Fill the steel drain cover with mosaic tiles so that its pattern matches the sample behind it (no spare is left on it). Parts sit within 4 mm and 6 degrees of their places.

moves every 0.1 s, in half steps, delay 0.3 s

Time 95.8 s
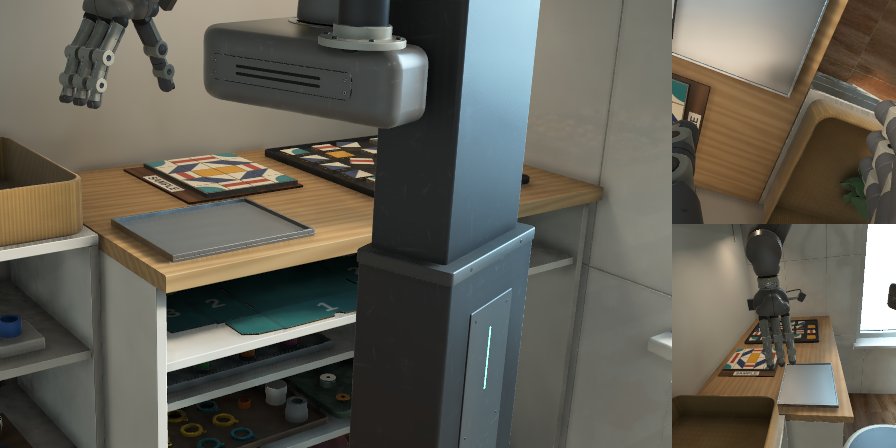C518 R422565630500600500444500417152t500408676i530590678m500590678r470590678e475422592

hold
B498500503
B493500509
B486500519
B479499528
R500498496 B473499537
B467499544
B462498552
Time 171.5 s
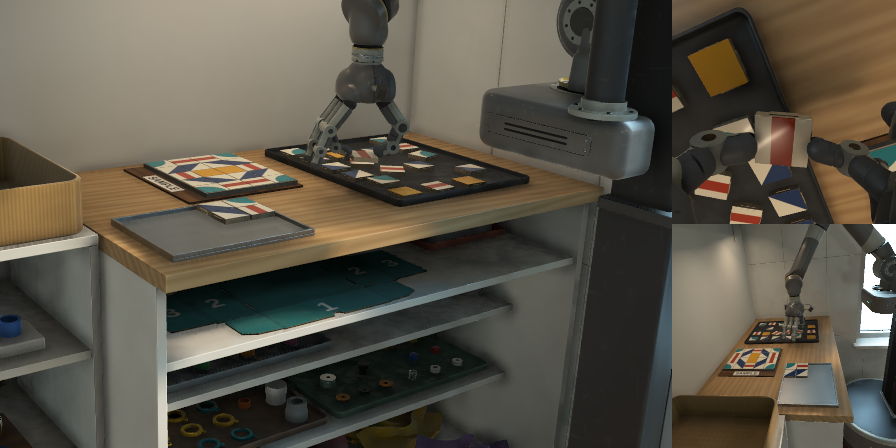C518 R514606696500600500401500483041t500465659i530594676m500530660r470595676e560456662

R421502438500536502500
R421502438500536502500
R420502440500536502500
R421504438500536502500
R421508438502536502500
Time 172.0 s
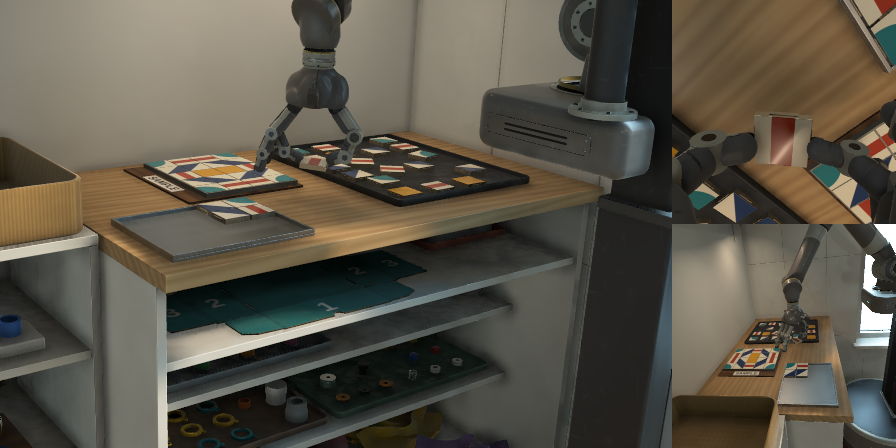C518 R492606679499600500402499518041t500465659i530594676m500530660r470595676e547460650

R421512438502536502500
R420514440500534502500
R420516440500536502500
R424520441502534502500
R430520445502532502500
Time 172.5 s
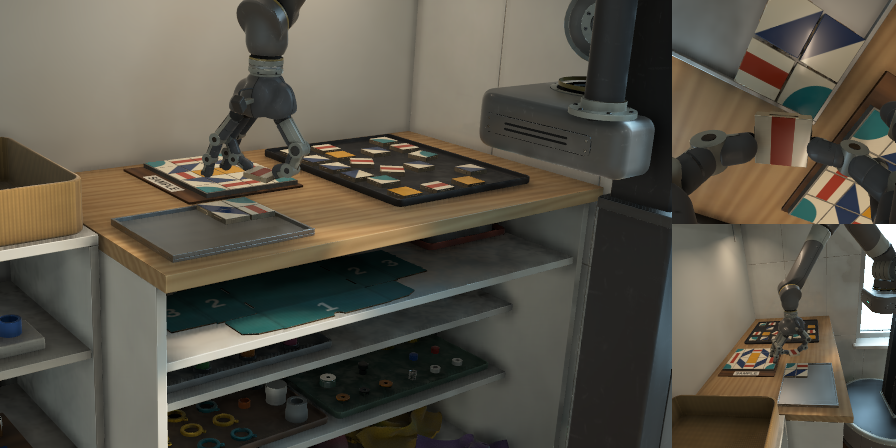C518 R469608662498600502414498551041t500465659i530594676m500530660r470595676e533468637

R441520455502526504500
R454520464500520504500
R467516474500514502500
R478514485500510502500
R489510491500506502500
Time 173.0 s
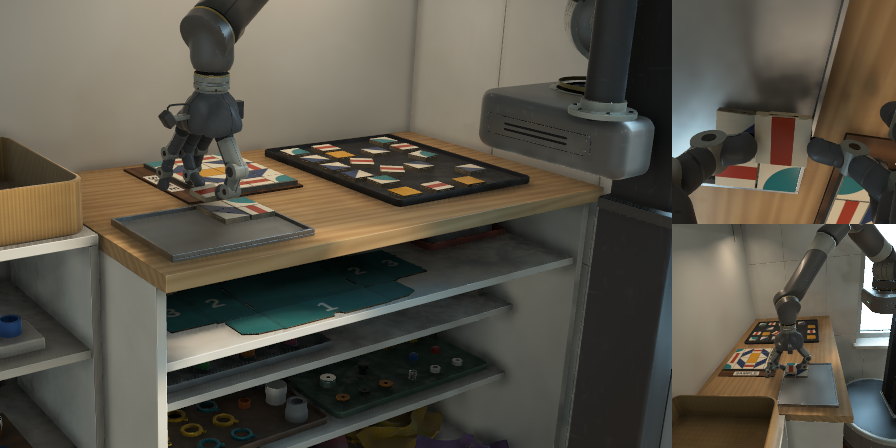C518 R450614648498600503433496574041t500465659i530594676m500530660r470595676e523480626

R496506498
hold
hold
R500500500
hold
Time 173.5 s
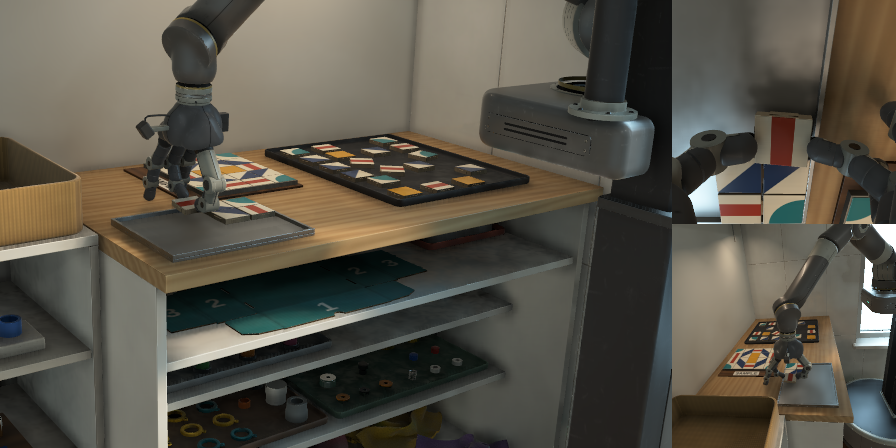C518 R446617645497600503438496579041t500465659i530594676m500530660r470595676e520484624

hold
R500500504500500498500
R497502508
R497506506
R500510502
R500510500
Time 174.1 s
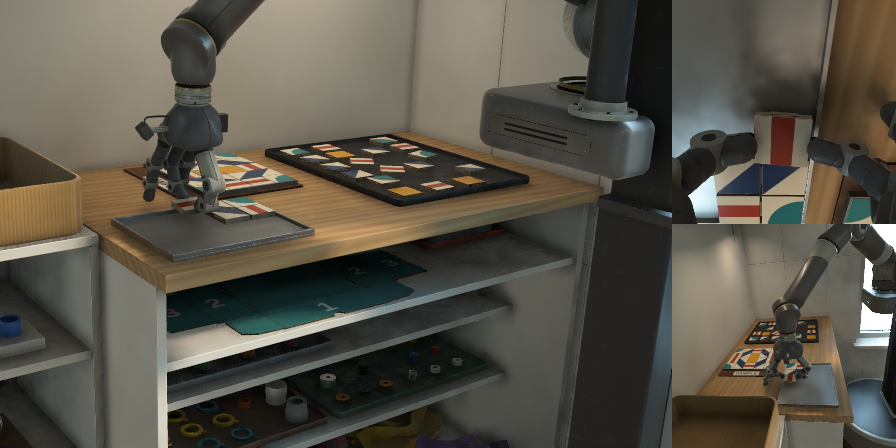C518 R445618645498600503438496579041t500465659i530594676m500530660r470595676e520485625

R500510500
R502506502
R502502504
hold
hold
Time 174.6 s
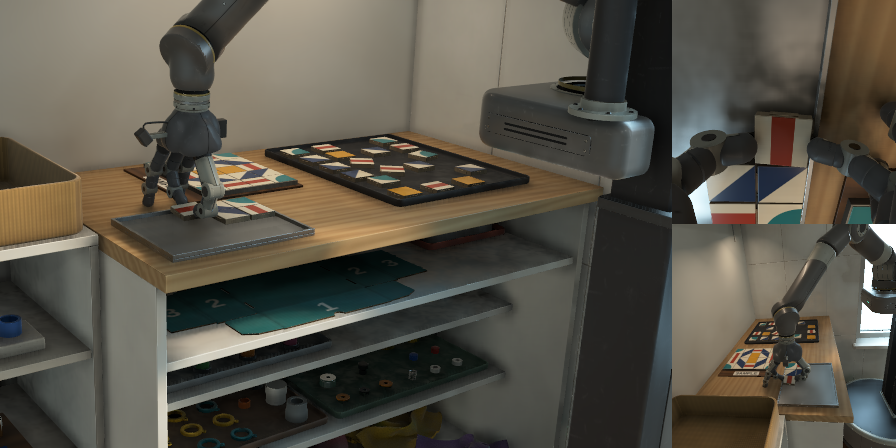C518 R445620646498600503438496579041t500465659i530594676m500530660r470595676e519486625

hold
Rt500504498m500494498
Rt500499500m500499500
Rt500499502m500501500
Rt500498504m500502500
Rm500502500
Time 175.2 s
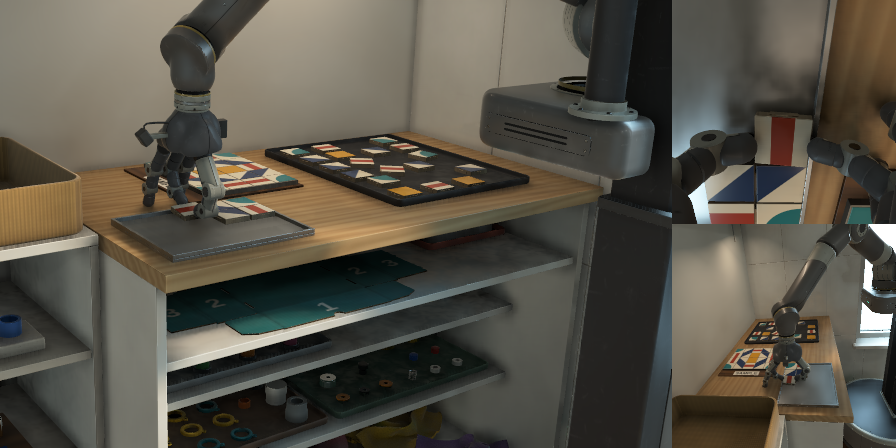C518 R445620646498600503438496579042t500465659i530594676m500530661r470595676e519486625

Rt500500501i500502499m500502500r500502499
Rt500501499
R500500502t500503496r500502499
Rt500502496m500501500r500502499
R500496500
R500490500m500502500
R500486500m500501500
